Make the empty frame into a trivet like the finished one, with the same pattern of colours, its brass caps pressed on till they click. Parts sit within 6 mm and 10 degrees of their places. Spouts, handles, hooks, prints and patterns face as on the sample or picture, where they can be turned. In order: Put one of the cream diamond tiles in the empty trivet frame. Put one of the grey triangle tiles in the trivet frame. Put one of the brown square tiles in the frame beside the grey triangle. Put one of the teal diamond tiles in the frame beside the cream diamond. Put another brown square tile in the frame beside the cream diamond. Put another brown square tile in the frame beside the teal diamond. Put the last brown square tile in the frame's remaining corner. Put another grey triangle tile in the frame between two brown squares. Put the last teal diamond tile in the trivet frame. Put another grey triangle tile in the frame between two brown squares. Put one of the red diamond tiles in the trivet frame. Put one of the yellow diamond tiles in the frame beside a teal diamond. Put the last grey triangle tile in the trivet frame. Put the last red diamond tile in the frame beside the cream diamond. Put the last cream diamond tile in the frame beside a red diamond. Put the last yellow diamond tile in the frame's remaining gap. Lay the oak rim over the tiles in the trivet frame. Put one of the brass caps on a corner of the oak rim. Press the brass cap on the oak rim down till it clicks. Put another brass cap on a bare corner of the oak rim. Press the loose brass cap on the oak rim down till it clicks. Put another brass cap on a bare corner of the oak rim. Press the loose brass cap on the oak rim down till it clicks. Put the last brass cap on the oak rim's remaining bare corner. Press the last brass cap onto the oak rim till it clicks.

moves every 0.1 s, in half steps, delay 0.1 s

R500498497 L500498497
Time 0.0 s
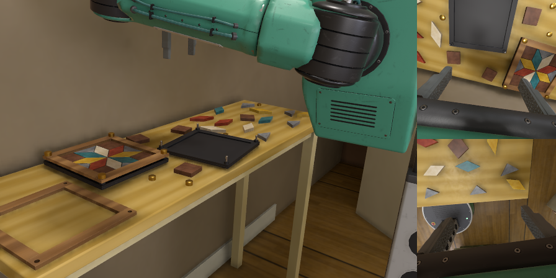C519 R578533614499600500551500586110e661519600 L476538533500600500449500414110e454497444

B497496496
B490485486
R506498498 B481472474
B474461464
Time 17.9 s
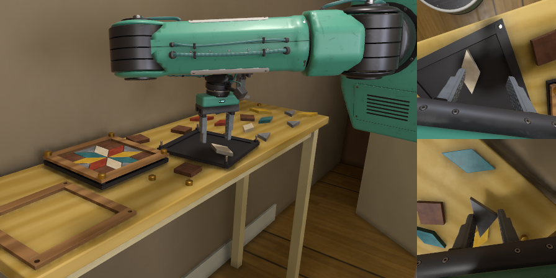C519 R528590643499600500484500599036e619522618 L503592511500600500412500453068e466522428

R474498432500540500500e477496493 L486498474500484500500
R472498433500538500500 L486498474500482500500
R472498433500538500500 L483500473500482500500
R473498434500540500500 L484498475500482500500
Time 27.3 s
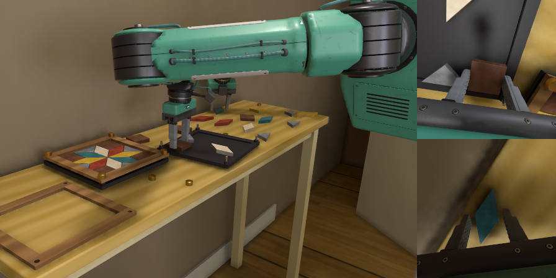C519 R509604637496596526599501514052e601526611 L478601522499600500453500412053e467526432

hold
L502498499
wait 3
R502498499500500500460 L502498499500500500515
R502498499500500500460
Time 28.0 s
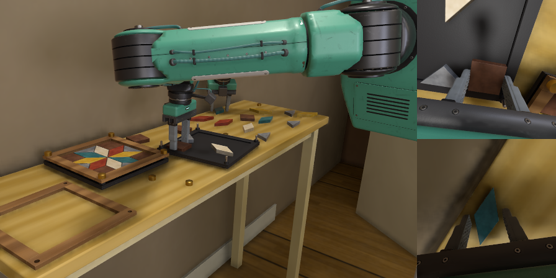C519 R509605637496596526599501514052e601526610 L478601522499600500453500412053e467527432

R502498499500500500460
R502498499500500500490
R502490499500500500490 L502490499
R503474498500500500490 L502474499
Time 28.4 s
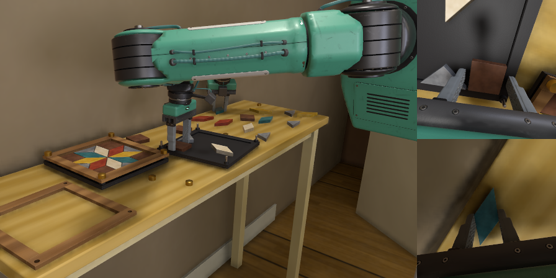C519 R509605637496596526599501514037e601526610 L478601522499600500453500412068e467527432

R504458491501496502500e506476506 L500458500500498500500
R503450479499490503500e505470508 L497450502500494500500
R502448461498484501500 L492460505500490500500
R501448445499478498500 L486478508500484500500
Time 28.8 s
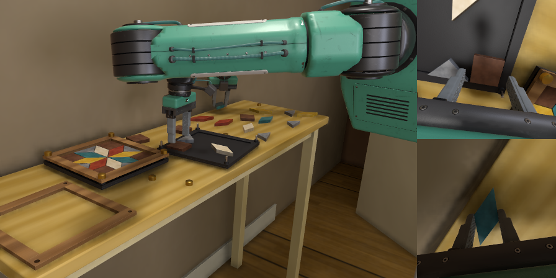C519 R509598635494596526598501517037e603522612 L477594522500600500455500411068e466524431

R503454432501470497500 L480494510500478500500
R503460422500464500500 L475498513500476500500
R504472415500462500500 L476500515500474500500
R504486412500462500500 L476498515500474500500
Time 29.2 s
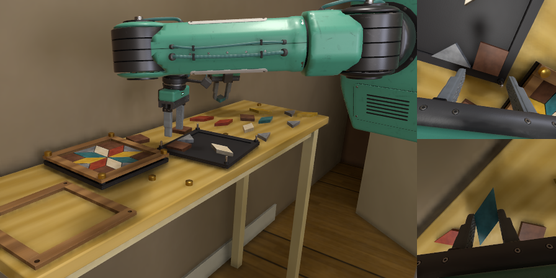C519 R509588621489596525593501538037e608516614 L473592525500600500468500405068e466523433

R504498412499462498500e500496500 L476498515501474502500
R503500414499462498500e494494499 L476498515501474502500
R503498414498462501500e493498497 L475498513500472500500
R503498414498462501500e491502496 L475498513500472500500
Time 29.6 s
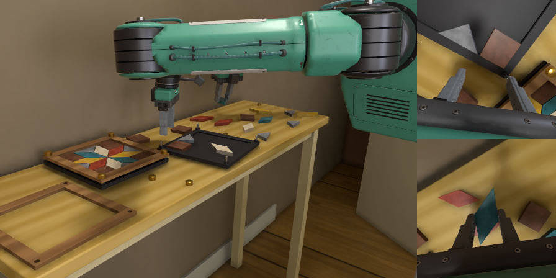C519 R510587603483596521579501562037e609514615 L467592528500600500487500401068e467523436

R505500414500462500500e488502496 L478498514501474502500
R504500412500462500500e484502493 L478498514501474502500
R504498412500462500500e481502493 L475498513500474500500
R504498412500462500500e480502491 L475498513500474500500
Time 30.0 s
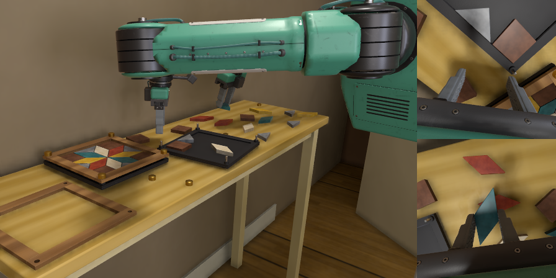C519 R511587585477596515558501581037e607514614 L462592531499600500507500400068e467524439

R504500412500462500500e478504490 L476498515500474500500
R504500412500462500500e474504488 L476498515501474502500
R505498414498462501500e473504486 L476498515501474502500
R505498414497462499500e470504486 L475498513500474500500
